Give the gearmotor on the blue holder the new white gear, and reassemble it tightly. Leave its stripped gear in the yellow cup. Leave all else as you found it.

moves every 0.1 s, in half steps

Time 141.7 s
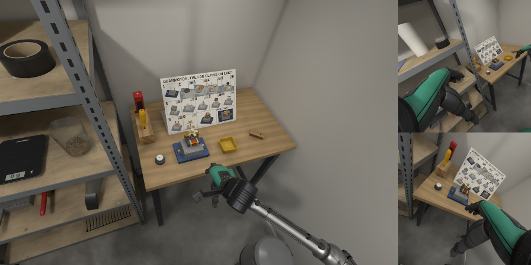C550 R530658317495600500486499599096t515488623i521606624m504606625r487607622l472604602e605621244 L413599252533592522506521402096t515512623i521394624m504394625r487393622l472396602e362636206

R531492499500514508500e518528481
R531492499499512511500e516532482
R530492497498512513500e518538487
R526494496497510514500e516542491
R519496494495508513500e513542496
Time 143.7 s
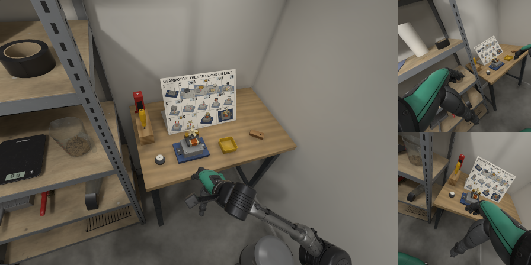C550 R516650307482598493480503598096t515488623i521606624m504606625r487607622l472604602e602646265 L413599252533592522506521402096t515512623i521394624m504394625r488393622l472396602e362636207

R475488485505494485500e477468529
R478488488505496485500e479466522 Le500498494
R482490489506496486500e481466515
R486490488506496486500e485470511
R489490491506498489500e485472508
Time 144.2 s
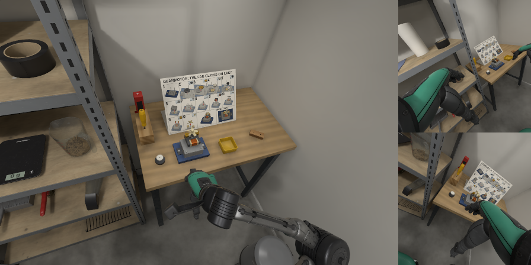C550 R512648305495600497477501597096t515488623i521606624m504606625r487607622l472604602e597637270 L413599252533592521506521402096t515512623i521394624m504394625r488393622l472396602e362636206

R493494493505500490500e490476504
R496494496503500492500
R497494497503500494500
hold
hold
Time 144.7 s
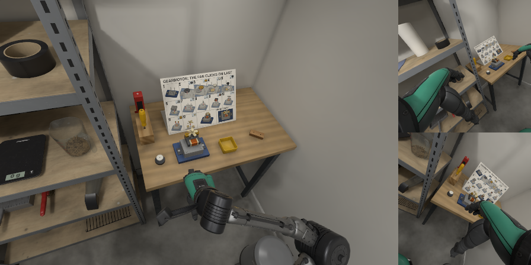C550 R511647304500600500477500597096t515488623i521606624m504606625r487607622l472604602e595633271 L413599252533592521506521402096t515512623i521394624m504394625r487393622l472396602e362636206

hold
B502498500
B506493500
B512485500
B519477500
B526469500
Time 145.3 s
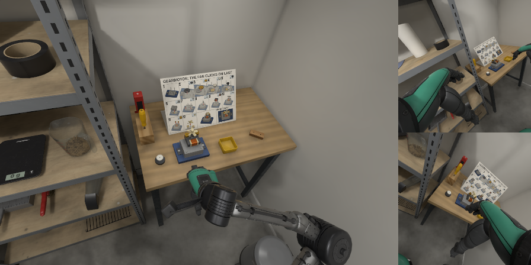C550 R515646309500600500477500597096t515488623i521606624m504606625r487607622l472604602e599634277 L416599256533592522506521402096t515512623i521394624m504394625r487393622l472396602e366636212

B532463500
B536457499
B539453499
B541450500
B543449500
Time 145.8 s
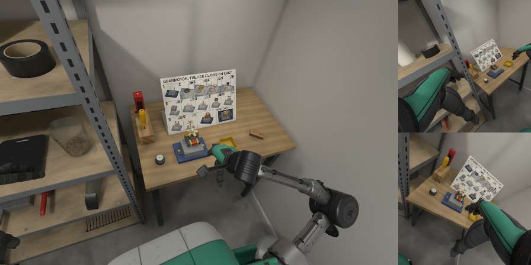C550 R533647333500600500477500597096t515488623i521606624m504606625r487607622l472604602e617634300 L434599281533592522506521402096t515512623i521394624m504394625r487393622l472396602e384636235

B543449500
B542450499
B540453500
B536457500
B531463500
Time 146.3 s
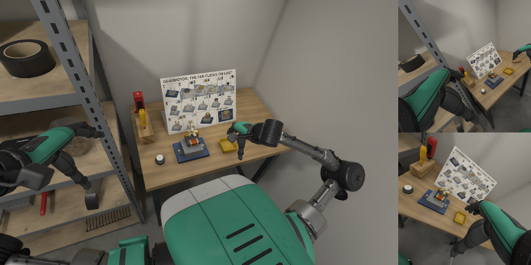C550 R553647359499600500477500597096t515488623i521606624m504606625r487607622l472604602e636634326 L455599307533592521506521402096t515512623i521394624m504394625r488393622l472396602e403636261

B526469499
B520477500
B513485500
B506493500
hold
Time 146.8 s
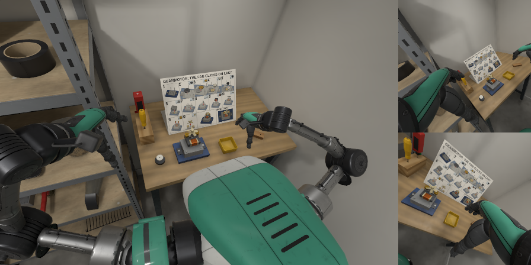C550 R562647371499600500477500597096t515488623i521606624m504606625r487607622l472604602e645634337 L463599319533592521506520402096t515512623i521394624m504394625r488393622l472396602e411636273

R496496493
hold
hold
hold
hold
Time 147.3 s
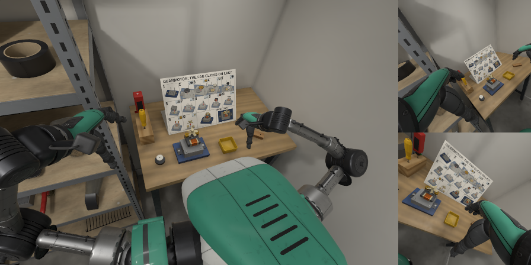C550 R561647370500600500477500597096t515488623i521606624m504606625r487607622l472604602e645633337 L463599318533592521506521402096t515512623i521394624m504394625r488393622l472396602e411636272

hold
hold
Ri499500500m500495500r500499500
Ri497500500m500471496r500482501l500495503
Ri495500500m501446477r501452490l503467506
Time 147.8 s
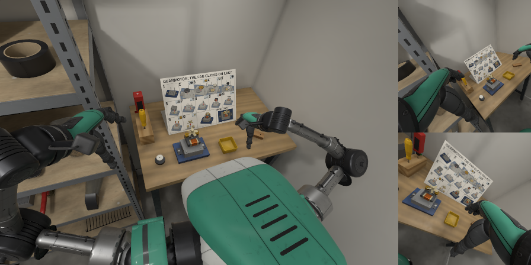C550 R561647370500600500477500597096t515488623i520606624m504598625r487603622l472604603e645633337 L462599318533592521506521402096t515512623i521394624m504394625r487393622l472396602e411636272

Ri495500500m502446460r502437461l507440489
Rm502467455r502454449l507441460
Rm501489470r502480458l502468454
Rm500499488r501497482l501494468
Rm500499496l501501491
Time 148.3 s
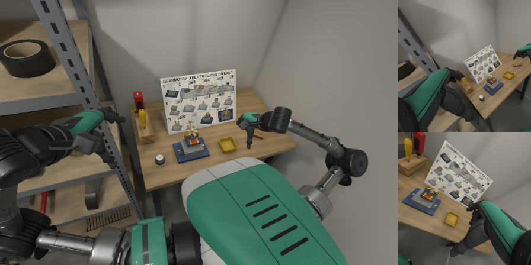C550 R561647370500600500477500597072t515488623i515605624m506544576r490540571l478539564e645633337 L462599318533592521506521402096t515512623i521394624m504394625r487393622l472396602e411636272

Ri500498501r500501495l501501496
R485500508t500506502i500488502r500501496
R459500521500498500500t500511501i500483501
R432500535500494500500t500511501l500500499
R413502544500494500500t500512500i500490500
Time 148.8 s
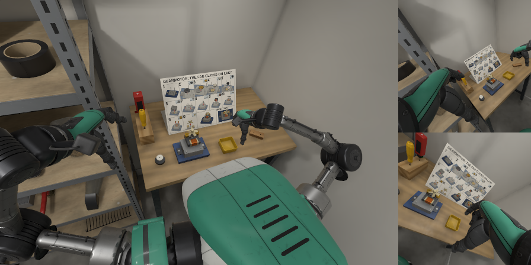C550 R554647373500600500475500597054t515498625i515589625m506543574r490540566l479540560e639632342 L463599318533592521506521402096t515512623i521394624m504394625r487393622l472396602e411636272

R404510549500494500500t500511500i500489500
R404520549500494500500t500512500i500487500
R406530548501492501500t500512500i500488500e426496540
R410542547501494501500t500510500i500495500e430498534
R414550546501494501500t500510500i500496500
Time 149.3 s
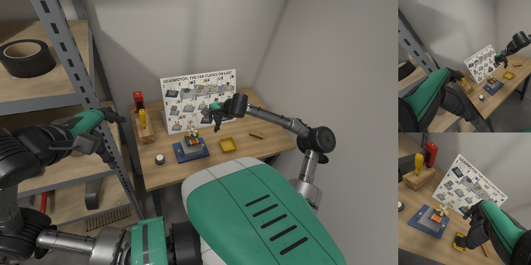C550 R530653386501600499470501595030t515514625i515574625m506543574r490540566l479539560e619629354 L462599318533592521506521402096t515512623i521394624m504394625r487393622l472396602e411636272

R417556543503494503500t500504499i500493499r500500499
R423562540501494501500t502521495i503475493m500500497r500500497l500500498
R433562537501494501500t500501500i499500500m500501500r500500499l500499500
R453560526t500511499i500494499m500500499l500500499
R480556510t499492502i498514503m500500502r500500502l500500501
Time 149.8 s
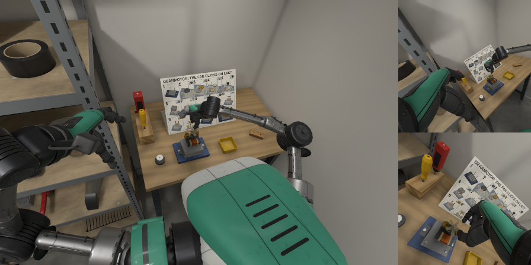C550 R512668396501600499465501594013t516526623i516565624m506544573r490540565l478539559e604635360 L462599318533592521506521402096t515512623i521394624m504394625r488393622l472396602e411636272

R497538503
R501518499r500500501
hold
hold
hold
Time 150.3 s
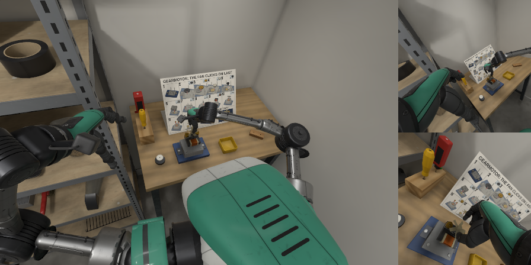C550 R511673396500600500465500594021t515521624i515572625m506543574r490540566l478539559e604637361 L462599318533592521506521402096t515512623i521394624m504394625r487393622l472396602e411636272

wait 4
R501498501
hold
hold
R501502499
R499516499
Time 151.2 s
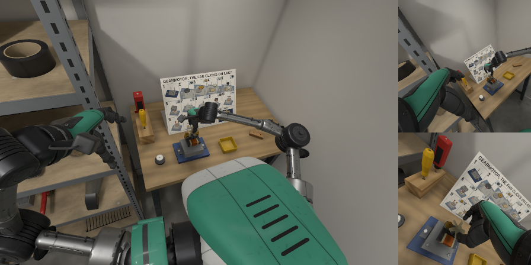C550 R511674396500600500465500594022t515521624i515572625m506543574r490540566l478539559e604637361 L462599318533592521506521402096t515512623i521394624m504394625r487393622l472396602e411636272

R496532501501500499500e499504501
R496536501
R499528501
R500522500
R500520500
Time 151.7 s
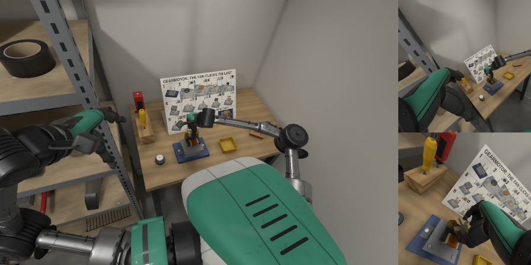C550 R511681397500600500465500594022t515521624i515572625m506543574r490540566l478539559e604639361 L462599318533592521506521402096t515512623i521394624m504394625r487393622l472396602e411636272

hold
hold
hold
Rt500506500i500496500
Rt500512500i500490500
Ri500489500
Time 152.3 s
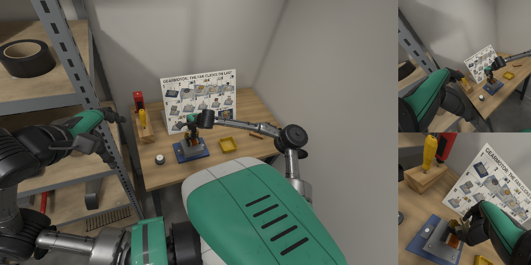C550 R511682397500600500465500594012t515528624i515567625m506543574r490540566l478539559e604640361 L462599318533592521506521402096t515512623i521394624m504394625r487393622l472396602e411636272

Rt500504499i500496499m500500499
Rt501514495i502486495m500500497r500500498l501500498
Rt503527489i505474489r500500497
Rt504533485i506469486m500500497l501500497
Rt504530487i504473487m500500497r500500497
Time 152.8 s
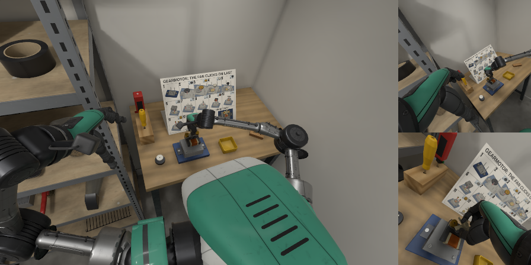C550 R511682396500600500465500594003t513534623i518560624m506543571r490540563l479539557e604640361 L463599318533592521506521402096t515512623i521394624m504394625r488393622l472396602e411636272

R499502499t506530487i503472486m500500497r500500497l501500498
R500502500t507530487i505471486m500500497l501500498
Ri504471486m500500497r500500497l500500498
Rt507531486m500500497l500500498
hold
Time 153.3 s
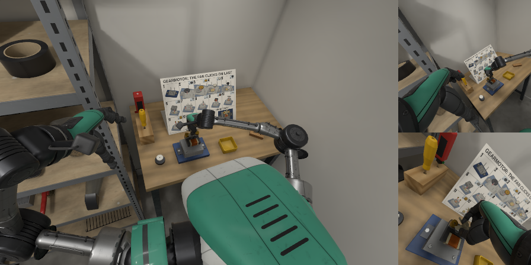C550 R511682396500600501465499594003t514534623i517560624m506543566r490540560l479539554e604640361 L462599318533592521506521402096t515512623i521394624m504394625r488393622l472396602e411636272

Rt503516494i502485494
Rt499500500i499500500m500500502r500500501l500500501
Rt500499500i499501500m500500502
Rt500498500i499502500
Rt501498500i500502500
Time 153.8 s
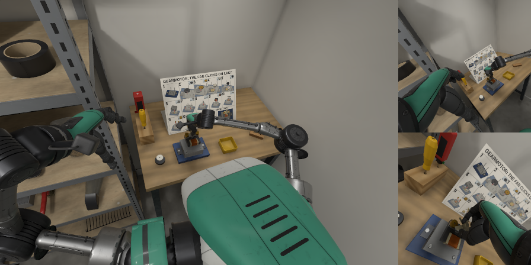C550 R511682396500600501465499594006t513531623i516562624m506543568r491540560l479539555e604640361 L462599318533592521506521402096t515512623i521394624m504394625r487393622l472396602e411636272

Rt501498500i500502500
Rt501492501i499508501m500500502r500500502l500500502
Rt502491501i499511501r500501503
Rt502492501i499512501m500500502r500501503
Rt501497501i499507501m500500502r499501503l500500502
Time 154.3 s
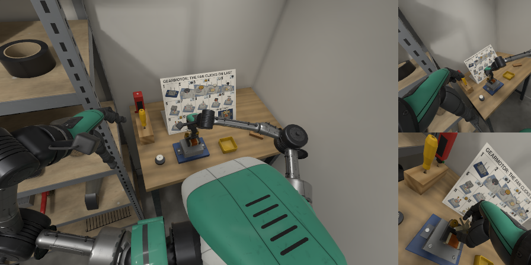C550 R511683396500600500465500594021t515522624i515574625m506543570r491541563l478539557e604640361 L462599318533592521506521402096t515512623i521394624m504394625r488393622l472396602e411636272

Rt501500500i500499500m500500504
Ri500496500m500500504r500500502l500500502
R500500500t500501500
R499502499l501500501
Rl501500501
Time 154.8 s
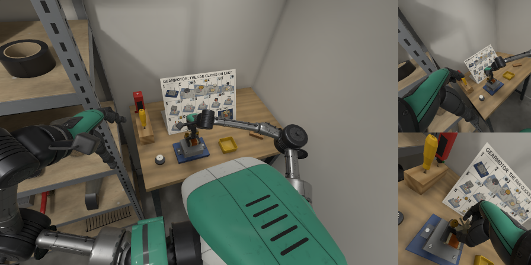C550 R510683396500600500465500594019t515523624i515571625m506543574r490541566l479539559e604640361 L462599318533592521506521402096t515512623i521394624m504394625r488393622l472396602e411636272

R499502499
hold
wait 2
Rt500505500i500495500
Ri500490500
Rt500505500
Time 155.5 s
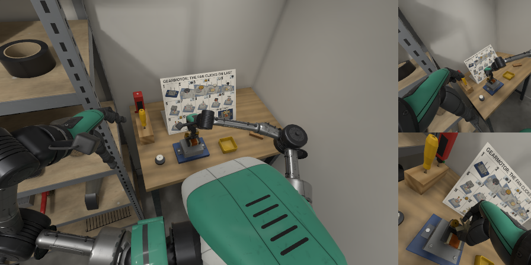C550 R510683396500600500465500594013t515526625i515566626m506543574r490541566l479539559e604640362 L462599318533592521506521402096t515512623i521394624m504394625r487393622l472396602e411636272

Rt500505500i500498500
Rt501507498i501495498
Rt502517495i503485495m500500497r500500498l500500498
Rt502524491i504475490r500500497
R500498500t502524491i504475490m500500497l501500497
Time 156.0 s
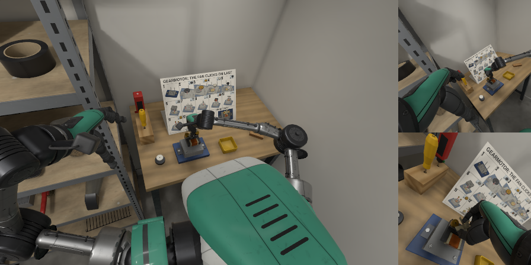C550 R511683396500600500465500594007t515531623i515563625m507543571r490541564l479539558e604640362 L463599318533592521506521402096t515512623i521394624m504394625r488393622l472396602e411636272

Rt502520493i504478492m500500497r500500497
Rt501513496i503484495m500500497r500500497l501501498
Rm500500497l500500498
Rm500500497r499500497l500500498
Rm500500497l500500498
R499494499m500500497r500501497l500500498
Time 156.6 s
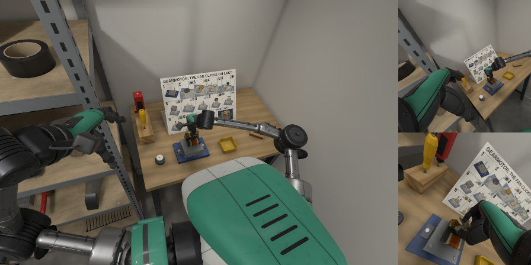C550 R511683397500600500465500594007t515531624i516563625m507544567r490540559l479540554e604640362 L463599318533592521506521402096t515512623i521394624m504394625r487393622l472396602e411636272

R499490499
R499486499t501516495i502482494m500501497r500501498l500501498
R500482497t502519493i503479492
R501486499t500506499i500496499r499501498
R501486501t500504499i500498500l500501499
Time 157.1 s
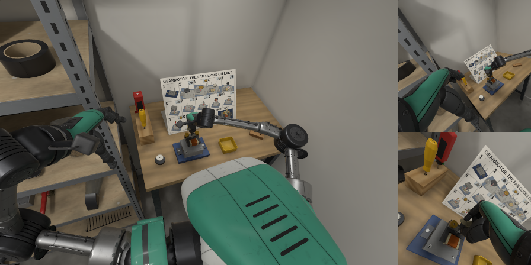C550 R510680396500600500465500594000t515542620i518549621m507545563r490541557l478541552e604639361 L462599318533592521506521402096t515512623i521394624m504394625r488393622l472396602e411636272

R501484501t501504499i500498499r500501499
R500482500t501505499i500496499r500501499
R500476497t501502500i500499500
R500470497t501499501i500502501
R500472500t501498501i500504501r500500501
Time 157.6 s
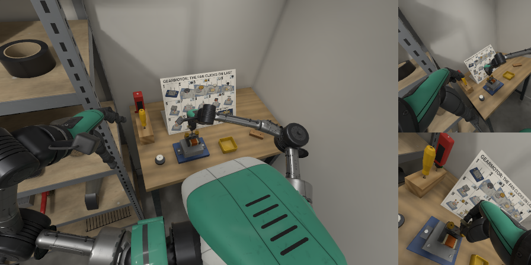C550 R510675396500600500465500594000t515541622i517552623m507545563r490543555l478542551e604637361 L462599318533592521506521402096t515512623i521394624m504394625r487393622l472396602e411636272

Rt501497501i499504501m500500502r500500502l501500501
R500496500i499503501m500500503r500499503l501499502
Rt500493502i499506502m499499510r500498509l501498508
Ri499505502
hold
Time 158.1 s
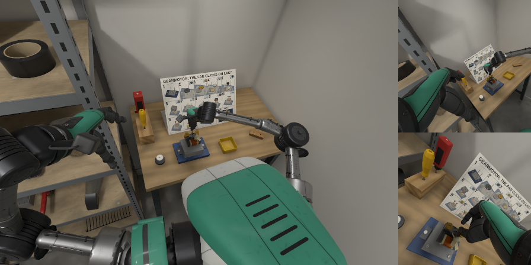C550 R510673396500600500465500594002t515535624i516559625m506543571r490540563l479540557e603637361 L462599318533592521506521402096t515512623i521394624m504394625r488393622l472396602e411636272

Rm500500502
Rm500500502r500500501
hold
hold
R503500497500492500500t500495500i500505500
R504502496501482499500i500506500
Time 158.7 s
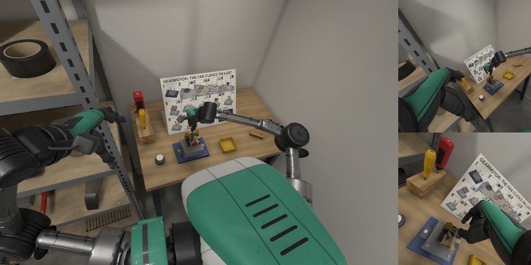C550 R511673396501600500462500592007t515531624i516562626m506544575r490540566l479540559e604637361 L462599318533592521506521402096t515512623i521394624m504394625r487393622l472396602e411636272

R506502495503472500500t500495500
R506502495503466500500i499503500e530504494
R507504493501462499500
R507504493501462499500
R507504493503462500500
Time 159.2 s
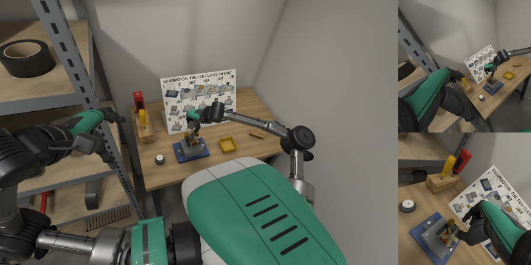C550 R512674395501600503435499576012t515527624i515566626m506544575r490540566l479540559e610639360 L462599318533592521506521402096t515512623i521394624m504394625r487393622l472396602e411636272

R507504493503462500500
R508502490501462499500
R508504490501462499500
R507504493501462499500
R507504493501462499500
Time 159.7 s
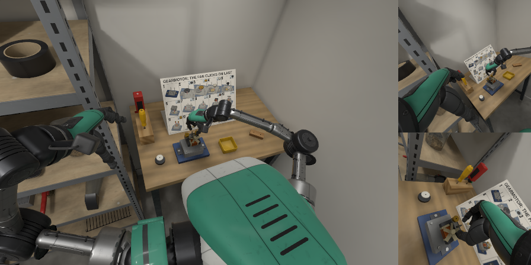C550 R514675393501600505413498550012t515527624i515566626m506544575r490540566l479540559e615643359 L462599318533592521506521402096t515512623i521394624m504394625r488393622l472396602e411636272

R506504492501462499500
R507502493503462500500e509508498
R507504493503464500500
R507502493501466499500
R505504493501474499500
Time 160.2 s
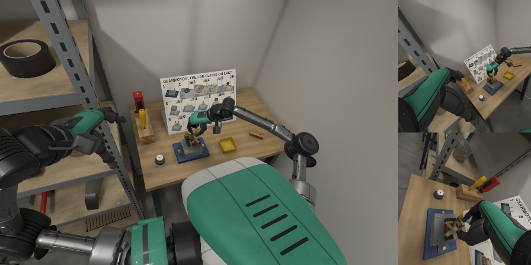C550 R516676391500600507402498520012t515527624i515566626m506544575r490540566l479540559e617646358 L463599318533592521506521402096t515512623i521394624m504394625r488393622l472396602e411636272

R503502497501482499500
hold
hold
hold
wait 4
R500516500500498500500
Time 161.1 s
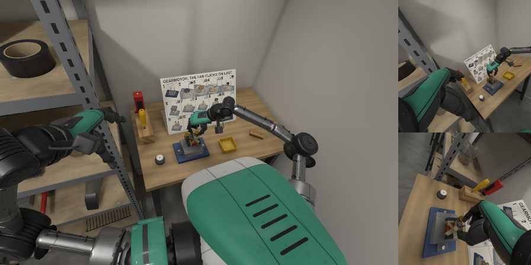C550 R516677391500600508401499515012t515527624i515566626m506544575r490540566l479540559e617647359 L462599318533592521506521402096t515512623i521394624m504394625r488393622l472396602e411636272

R500532500
R500538500
R501532501501500499500
R501526501
R501520501
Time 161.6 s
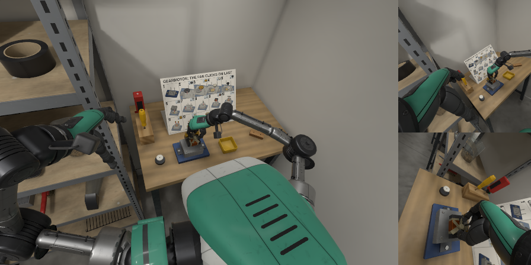C550 R516685391500600508401499514012t515527624i515566626m506544575r490540566l479540559e618651358 L462599318533592521506521402096t515512623i521394624m504394625r488393622l472396602e411636272

R500512500
hold
R500500500
hold
Rt500504500i500496500
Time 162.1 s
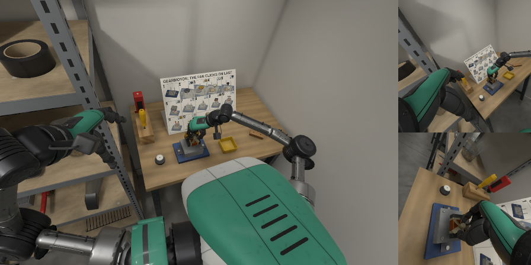C550 R516686391500600508401499514012t515527624i515566626m506544575r490540566l479540559e618651358 L462599318533592521506521402096t515512623i521394624m504394625r487393622l472396602e411636272

Rt500506500i501494500
hold
Rt500505500i501493500
Rt500505500i500493500
Rt500505500i500493500
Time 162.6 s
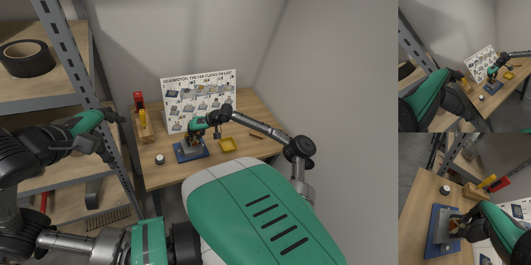C550 R516686391500600508401499514003t515533625i515559627m506544575r490540566l479540559e618651358 L462599318533592521506521402096t515512623i521394624m504394625r488393622l472396602e411636272

Rt500502499i500495498
Rt501507498i502491497m500500499r500500499
Rt501512496i502487495m500500497r500500497l500500497
Rt501511497i502490497
Rt501512496i502489496m500500497r500500497
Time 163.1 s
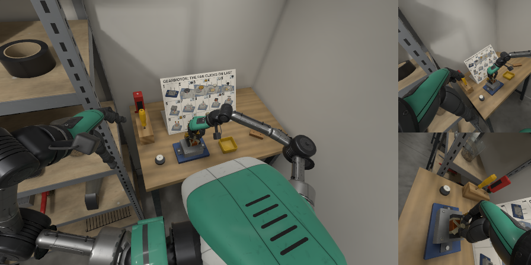C550 R516686391500600508401499514002t515534625i516558626m506544572r490540563l479540557e618651358 L462599318533592521506521402096t515512623i521394624m504394625r488393622l472396602e411636272

Rt501510497i502490497m500500497r500500497l501501498
Rt502511497i502489496m500500497l501501498
Rt501509497i501490496m500500497r500500497l501501498
Rt501511497i501488496m500500497r500500497l500500498
R500498500t501508498i501492498m500500497l500500498
R500488500t501507498i501494498m500500497r500501498
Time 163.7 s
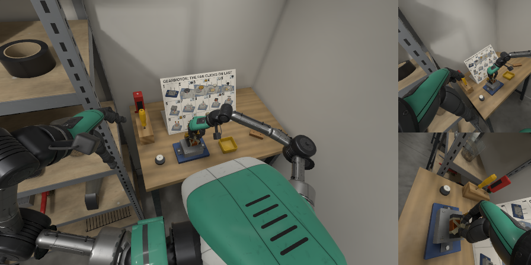C550 R516686391500600508401499514002t515534624i516558626m506544567r490540559l479541553e618651358 L462599318533592521506521402096t515512623i521394624m504394625r488393622l472396602e411636272

R500476497
R500464497r499502500e500480500
R500458497i501493498e497476500
R500456497
R500460497
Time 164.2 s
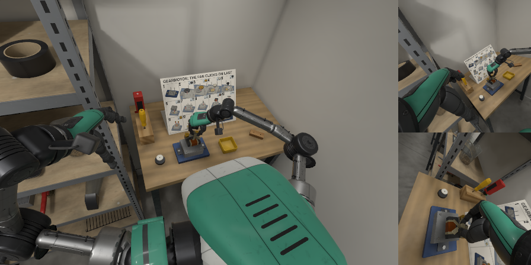C550 R516677391500600508401499514002t515534624i516558626m506544565r490542558l479541553e617647358 L462599318533592521506521402096t515512623i521394624m504394625r488393622l472396602e411636272

R500476497
hold
hold
hold
hold
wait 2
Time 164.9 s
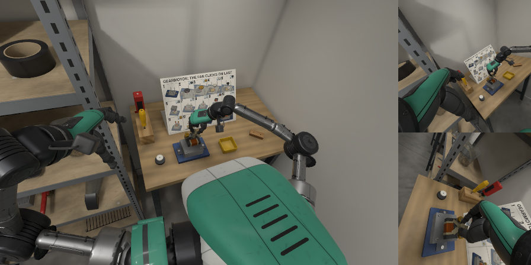C550 R516674390500600508401499514002t515534624i516558626m506544565r490542558l479541553e617646359 L462599318533592521506521402096t515512623i521394624m504394625r488393622l472396602e411636272

R508500509500508500500
R520500519500518503500
R534500528500530503500
R541500533500536503500
R542500535500538503500
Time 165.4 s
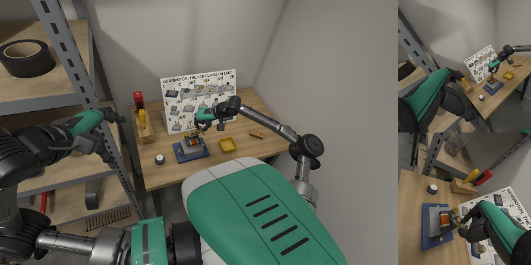C550 R523675397500600508406497535002t515534624i516558626m506544565r490542558l479541553e622646357 L463599318533592521506521402096t515512623i521394624m504394625r487393622l472396602e411636272

R544500536499538501500
R542500537499538501500
R542500537501540501500e523490487
R542500537501540501500e519488488
R545500537500538503500
